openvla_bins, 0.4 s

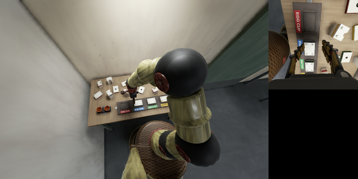R -13 90 851, 1 48 88, -24 -85 47, 71. Camera 1723, 0 -49 -87

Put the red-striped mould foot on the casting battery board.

54 104 122 127 115 106 137
